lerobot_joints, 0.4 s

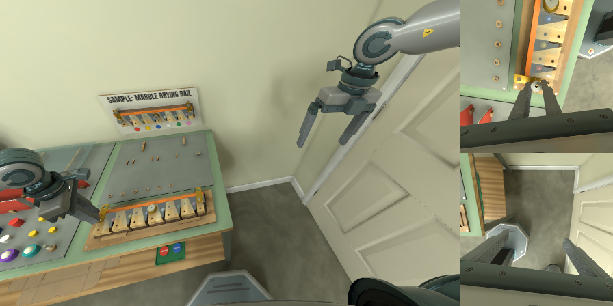R joints -26 135 29 122 -57 66 -134, 475 -321 277, 0 0 -100, 0 -100 0, 128. L joints 110 86 -121 134 -96 81 165, 377 438 77, 0 0 -100, -89 -45 0, 24. Torso joints 727. Base. Camera 134 -5 597, 70 -5 -72, -7 -100 0
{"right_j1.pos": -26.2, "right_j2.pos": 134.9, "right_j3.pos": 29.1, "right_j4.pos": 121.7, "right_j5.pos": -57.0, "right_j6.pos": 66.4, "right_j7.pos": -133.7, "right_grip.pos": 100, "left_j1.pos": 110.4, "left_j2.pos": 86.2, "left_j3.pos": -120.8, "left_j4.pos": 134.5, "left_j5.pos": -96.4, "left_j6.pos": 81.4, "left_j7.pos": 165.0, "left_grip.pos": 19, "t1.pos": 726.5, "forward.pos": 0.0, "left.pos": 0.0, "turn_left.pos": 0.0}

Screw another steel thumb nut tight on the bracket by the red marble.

{"right_j1.pos": -26.2, "right_j2.pos": 134.9, "right_j3.pos": 29.1, "right_j4.pos": 121.7, "right_j5.pos": -57.0, "right_j6.pos": 66.4, "right_j7.pos": -133.6, "right_grip.pos": 100, "left_j1.pos": 109.9, "left_j2.pos": 85.6, "left_j3.pos": -121.0, "left_j4.pos": 134.7, "left_j5.pos": -97.1, "left_j6.pos": 81.2, "left_j7.pos": 166.4, "left_grip.pos": 0, "t1.pos": 726.5, "forward.pos": 0.1, "left.pos": 0.0, "turn_left.pos": 0.0}
